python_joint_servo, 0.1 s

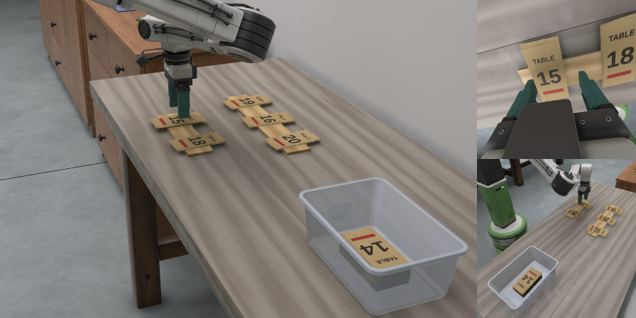R joints 18 67 -114 124 58 -85 117, 621 266 854, 0 -1 -100, -6 -100 1, 76. Torso joints 485. Base. Camera 113 -1283 1498, 36 82 -44, 92 -40 0
arm.servo_j([0.312, 1.169, -1.989, 2.173, 1.008, -1.489, 2.037])
arm.gripper.move(0.076)
torso.move(0.485)
base.move(0.000, 0.000, 0.000)

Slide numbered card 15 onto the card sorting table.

arm.servo_j([0.268, 1.148, -1.982, 2.129, 0.998, -1.482, 2.031])
